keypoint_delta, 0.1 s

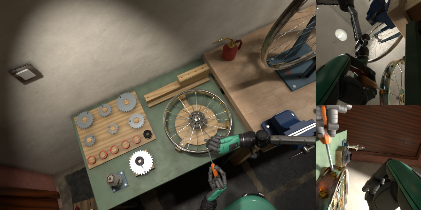R 102 1033 265, -76 42 50, -64 -31 -71, 0, tips 21 44 80, 18 48 124, 6 44 75, -10 40 66, -23 39 60. L 132 1125 154, -22 -21 95, -86 51 -9, 11, tips 16 -32 124, 24 -58 125, 6 -57 125, -10 -43 56, -22 -41 51. Base. Camera 1181, -10 91 39, 99 11 0

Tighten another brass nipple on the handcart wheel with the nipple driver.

R500500500t500500500i500501500m500500500r500500501l500500500 L502497500506492499491518502t502480494i497513495m500508497r500500500l500500500 B500500500
